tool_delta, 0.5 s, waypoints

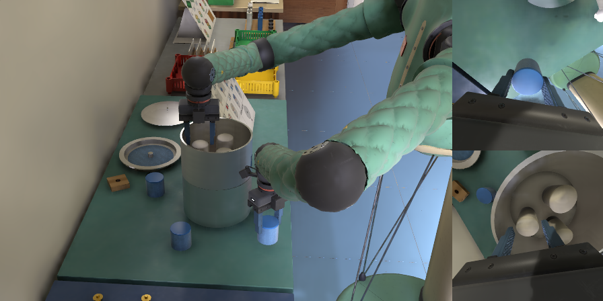R -72 819 1414, 0 100 1, 100 0 1, 57. L 117 979 1231, 0 100 0, 81 0 58, 56. Base. Camera 1058, 0 52 86, 100 0 0

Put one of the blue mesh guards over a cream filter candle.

R569472442 L525497356501500500490 B500500500
